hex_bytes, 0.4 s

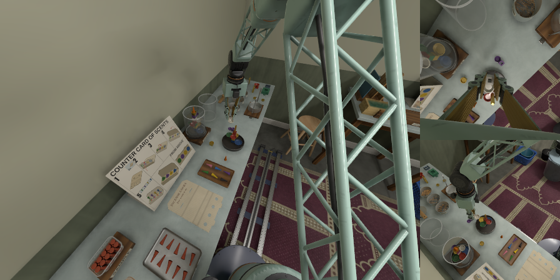R 134 595 729, 0 100 -1, 99 0 12, 22. Base. Camera 781, 0 76 66, 100 0 0

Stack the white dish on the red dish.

73282873F7ED7F6458EE6800800800
